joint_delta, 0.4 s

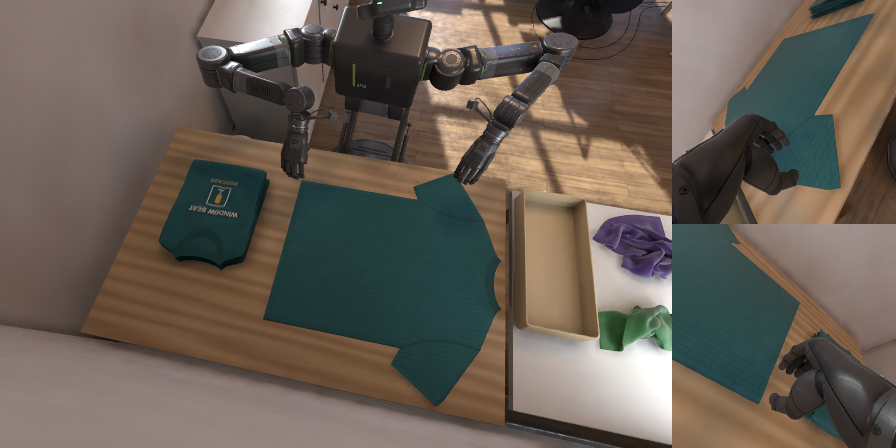R joints 109 52 -90 133 -116 84 -101, 439 -150 118, 0 0 -100, 100 6 0, 39, tips 15 20 124, 21 73 125, 4 74 126, -12 75 122, -28 77 109. L joints 84 114 -67 139 99 -55 3, 312 354 116, 0 0 -100, -91 42 0, 39, tips 15 -20 124, 21 -74 126, 4 -74 125, -12 -75 122, -28 -77 109. Torso joints 190. Base. Camera 1002 131 1070, -38 -12 -92, -27 96 -1

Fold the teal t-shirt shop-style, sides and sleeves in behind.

R440495444499399459531501t500499500i500501500m500500499r500500500l500500500 L469515396524467597405501t500501500i500499500m500500500r500500500l500500500
